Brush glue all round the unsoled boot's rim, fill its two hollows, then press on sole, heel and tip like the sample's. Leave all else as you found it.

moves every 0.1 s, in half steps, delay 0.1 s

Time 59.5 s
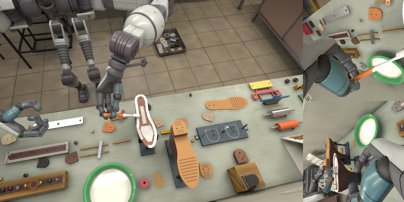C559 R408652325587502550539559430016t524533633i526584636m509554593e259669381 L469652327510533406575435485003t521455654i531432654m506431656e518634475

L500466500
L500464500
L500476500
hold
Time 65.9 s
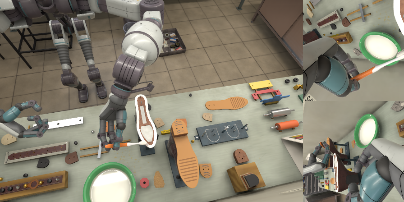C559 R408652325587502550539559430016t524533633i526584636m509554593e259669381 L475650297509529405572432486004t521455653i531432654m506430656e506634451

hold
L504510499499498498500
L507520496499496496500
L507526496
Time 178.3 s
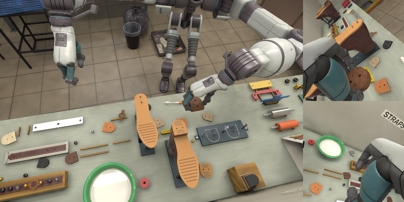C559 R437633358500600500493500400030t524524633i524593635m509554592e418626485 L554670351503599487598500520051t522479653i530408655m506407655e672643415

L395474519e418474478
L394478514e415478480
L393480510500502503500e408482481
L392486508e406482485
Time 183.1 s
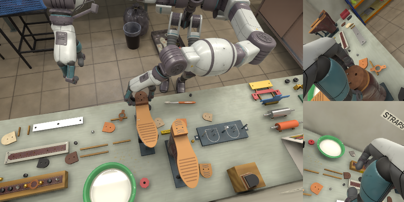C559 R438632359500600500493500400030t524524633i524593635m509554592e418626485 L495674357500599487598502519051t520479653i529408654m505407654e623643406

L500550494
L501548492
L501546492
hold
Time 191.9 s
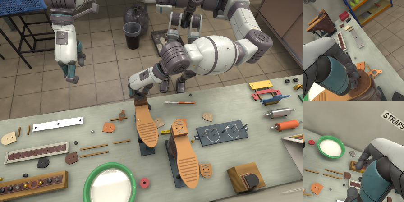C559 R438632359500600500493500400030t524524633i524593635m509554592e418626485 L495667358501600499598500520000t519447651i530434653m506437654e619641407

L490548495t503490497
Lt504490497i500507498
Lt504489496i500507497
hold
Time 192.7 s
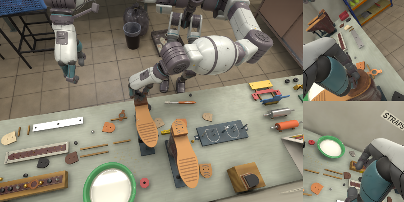C559 R438632359500600500493500400030t524524633i524593635m509554592e418626485 L496667358501600499598500520000t519447650i530436653m505438654e619641407

Lt505485495
L489546493t504487495i500507497m500503498
L491538492t503497498i500498499m499495500
L491528492t502514502i501486502m499488502
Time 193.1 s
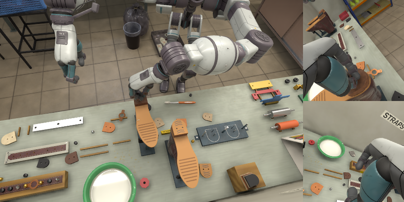C559 R438632359500600500493500400030t524524633i524593635m509554592e418626485 L496667358501600499598500520000t519447650i531436653m505438653e619641407

L491510489t502522503i501484502m499480503
L492492491t502523503i499483502m501485501
L499476493503502503500t501520503m501488500
L503462495t500507501m502492499
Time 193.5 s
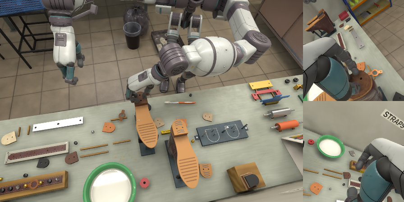C559 R437633358500600500492500400030t524524633i524593635m509554592e418626485 L494667357501600500598499519024t521465652i532420655m504421655e617641407

L503466497t500499501i499499500m501497500
L500480500t500496500i500501500m500501500
L499494498i500501500
Lt500498500
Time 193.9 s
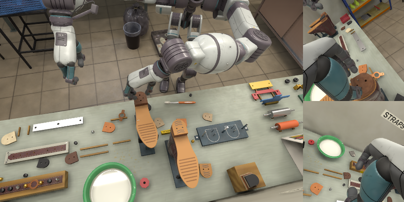C559 R438632358500600500493500400030t524524633i524593635m509554592e418626485 L495660356500600500598500519034t521470653i530415655m506415655e616639407

Li499501500
Lt500499500
R501498502 L500498500
R501488502e500516487 L498488501e492512499
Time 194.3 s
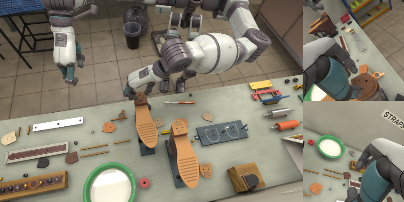C559 R437633358500600500493500400030t524524633i524593635m509554592e418626485 L495660356500600501598500519031t522468653i530417655m505416654e616639407

R500474500e502524477 L498472501e482520500
R498462501500500500500e506516474 L498460501e474516504
R500452503e511508470 L501452502e471508506
R501452502e510496475 L501452502e475494508
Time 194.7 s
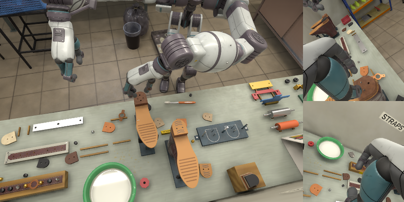C559 R437627358500600499493499400030t524524633i524593635m509554592e418629481 L494655356499600501598500519031t522468653i529417655m505416654e613642407

R500460500e510488484 L500460500e481484508
R500466500e510486487 L500466500e482482507
R499470498e508486488 L500468500e485484507
R500466497e510484487 L499464498e484480509
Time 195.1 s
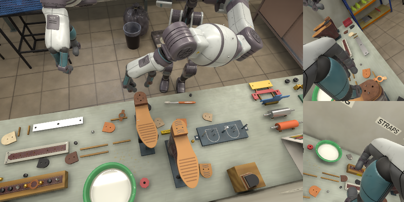C559 R437618359500600499492499400030t524524633i524593635m509554592e421627477 L495645356499600501598500519031t522468653i529417655m505416654e608639409

R502462499e510482487 L500462500e484478509
R503458500e511480485 L500458500e485476510
R500458500e511480485 L500460500e482476510
R500462500e511482485 L500460500e482476510
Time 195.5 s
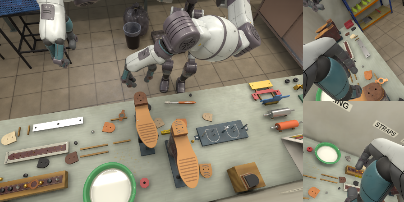C559 R437609358500600500492500400030t524524633i524593635m509554592e423623474 L495637356500600501598500519031t522468653i529417655m505416654e605634411

R499464498e513484484 L499464498e482478510
R500470497e514490483 L499470498e482484510
R500480497e514496483 L499480498e482492510
R500492497e513506484 Le485500510
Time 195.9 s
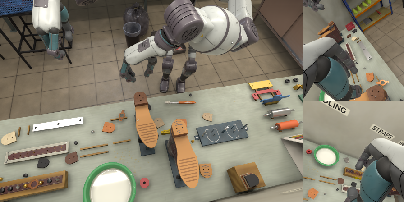C559 R437602358500600499492500400030t524524633i524593635m509554592e426619470 L495629356499600501598500519031t522468653i529417655m505416654e601630413

R500502497e509512489
Re505506493
L500502500
hold
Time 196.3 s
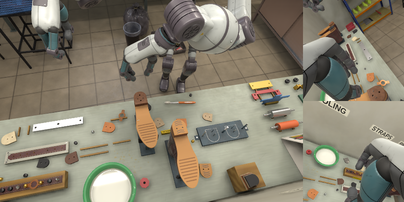C559 R437601358500600500492500400030t524524633i524593635m509554592e428621468 L495628356500600501598500519031t522468653i529417655m505416654e599630414

hold
B500499502
L500500500 B501495508
B502490517
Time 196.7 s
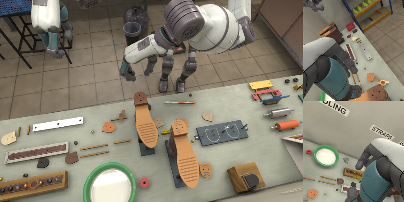C559 R437601358500600500492500400030t524524633i524593635m509554592e428621468 L495628356500600501598500519031t522468653i529417655m505416654e599630414

B503485526
B503480533
B504476540
B505472547
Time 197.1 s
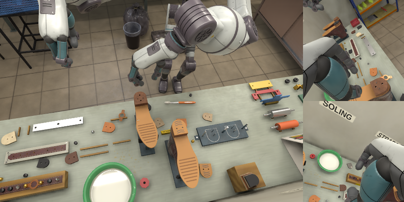C559 R444600350500600500498500400030t524524633i524593635m509554592e429621457 L502628351500600501597500524031t522468653i529417655m505416654e603630416

B506469552
B507467556
B508465560
B508463562
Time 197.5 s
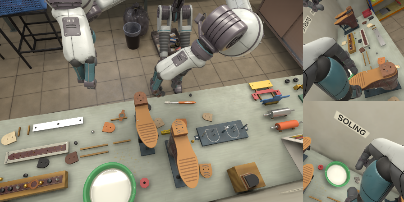C559 R463600332500600500513500401030t524524633i524593635m509554592e432621435 L519628341500600501593500538031t522468653i529417655m505416654e611630420

B508463563
B508463562
B507464561
B507466559
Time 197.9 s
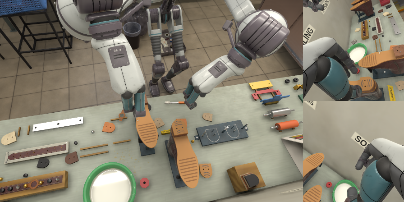C559 R494601310500600500533500406030t524524633i524593635m509554592e441620407 L547628331499600501583500556031t522468653i529417655m505416654e620630426

B507468555
B506471550
B505474544
B504478537
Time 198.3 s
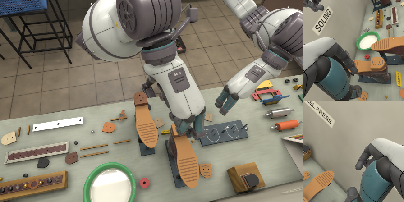C559 R522601298500600500548500412030t524524633i524593635m509554592e454620385 L571628328499600501572500569031t522468653i529417655m505416654e626630434

B503482530
B502487523
B501492514
B501497506
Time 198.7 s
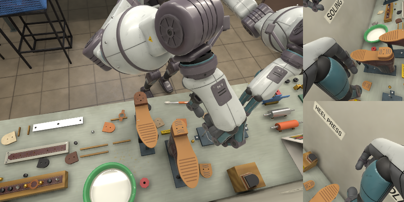C559 R538601293500600500556500417030t524524633i524593635m509554592e462620374 L584628328499600501565500576031t522468653i529417655m505416654e630630438

hold
hold
hold
hold
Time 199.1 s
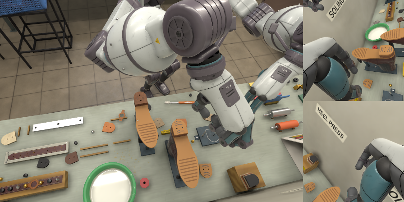C559 R541601293500600500557500418030t524524633i524593635m509554592e464620373 L586628328499600500564500577031t522468653i529417655m505416654e630630439

hold
R503506500500508500500t498497506i499503506 L499500511e518498509
R507510502502518499500 L498498528e537498519
R511516504502524499500t498498504i499502505 L497500552e548516525
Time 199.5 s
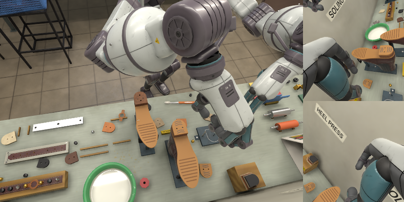C559 R540601293500600500557500418030t524523633i524593635m509554592e463621373 L586628328499600501564500577031t522468653i529417655m505416654e631630440

R512522505500528497500t500499502 L496502572e552534530
R515530505500530497500 L493510590e557550539
R517536504502532499500 L490512603e556552541
R521542506502532499500t501499500 L490512608e557544546
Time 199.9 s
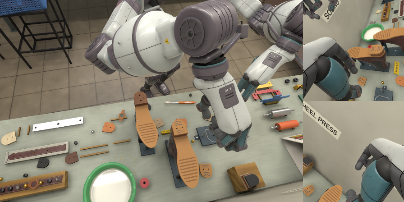C559 R543606294503600500537499407034t522520640i523596642m509554592e463624373 L585629343500600500564500577031t522468653i529417655m505416654e643636446

R525546508500532497500 L490512611e571518555
R528550508500532497500 L491510613e569508557
R528556508502532499500 L493508611e553518550
R529560509502532499500 L491508597e541520542
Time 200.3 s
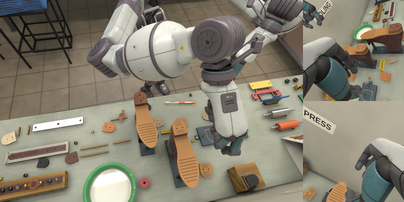C559 R548615295505600500514499401035t523520640i523596642m509554592e464629372 L582631366500600499564501577031t522468653i529417655m505416654e657642458

R532564510500532497500 L492510580e531518534
R535572510500534497500 L494510558e518516521
R536572511500534497500 L496506535
R536576511500532500500 L499504517
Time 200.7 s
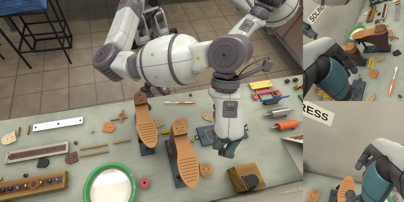C559 R555629297507600499489500401035t523519640i523596642m509554592e468635372 L580633384500600499564501577031t522468653i529417655m505416654e664646466

R539578512500532500500
R539582512499532498500
R539582512499532498500e535534501
R539584512499532498500
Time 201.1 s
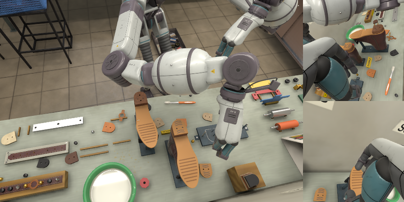C559 R563646300508600497465500406035t523519640i523596642m509554592e476644372 L580633386499600500564500577031t522468653i529417655m505416654e665647467

R539586512500532497500
R538588510500532497500
R536588506499534498500
R532588504497534500500e549536508
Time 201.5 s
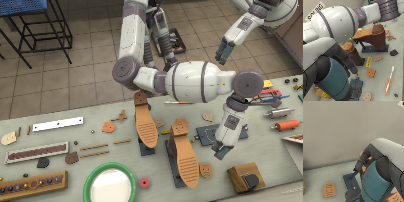C559 R570662302509599494446500416035t523519640i523596642m509554592e485653373 L580633386499600500564500577031t522468653i529417655m505416654e664647467

R528588502497532500500e539522506
R497500497500500500500
hold
R502502499
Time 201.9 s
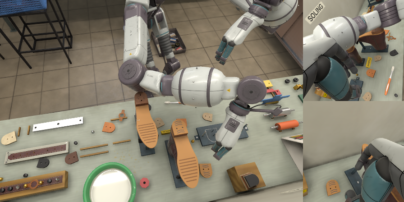C559 R574670303509599492436500423035t523519640i523596642m509554592e489656374 L580633387499600500564500577031t522468653i529417655m505416654e664647467

R502500499500500500500
hold
hold
Re492486497
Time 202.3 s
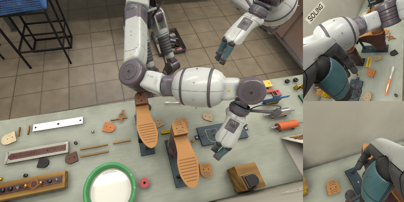C559 R574671302509599492436500423035t523519640i523596642m509554592e489656374 L580633387499600500564500577031t522468653i529417655m505416654e664647467

R502500499e482464491
Re475448490
Re475442490
R498498501e477442491
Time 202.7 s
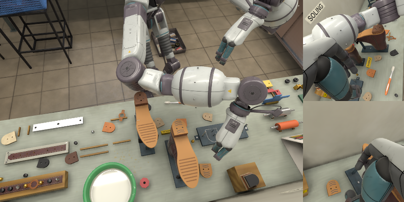C559 R575671302509599492436500423035t523519640i523596642m509554592e487650372 L580633386499600500564500577031t522468653i529417655m505416654e665647467

Re481442493
Re482442494
Re483440496
Re487442498
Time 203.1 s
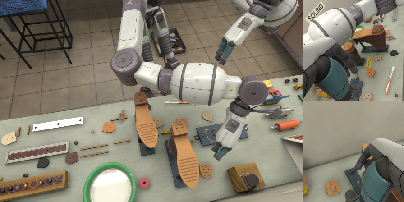C559 R574671302509599492436499423035t523519640i523596642m509554592e482637371 L580633386499600500564500577031t522468653i529417655m505416654e664647467

Re489440499
Re490440501
Re496438501
Re500438503
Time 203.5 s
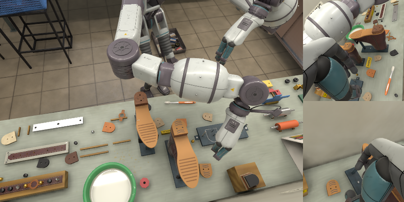C559 R574671302509599492436500423035t523519640i523596642m509554592e480625370 L580633386499600500564500577031t522468653i529417655m505416654e664647467

Re501438504
R500498500e504440505
Re505442506 Le499502498
Re508438509
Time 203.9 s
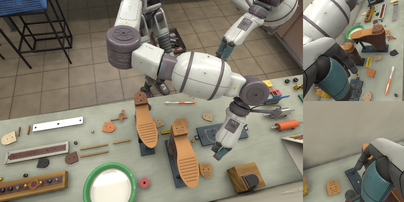C559 R574671302509599492436500423035t523519640i523596642m509554592e481612371 L580634386499600500564500577031t522468653i529417655m505416654e664647467

Re512436511
R498500501e511450509
Re508468506
hold
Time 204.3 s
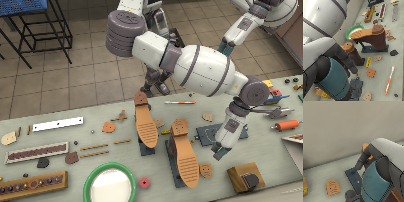C559 R574671302509599492436500423035t523519640i523596642m509554592e483599373 L580633386499600500564500577031t522468653i529417655m505416654e664647466

hold
hold
hold
R504512502500508500500
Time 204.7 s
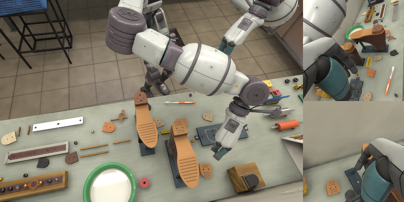C559 R574671302509599492436500423035t523519640i523596642m509554592e483598373 L580633386499600500564500577031t522468653i529417655m505416654e664647466

R508526503499514498500
R512540505499520498500
R512546505499524498500
R514556504500524500500
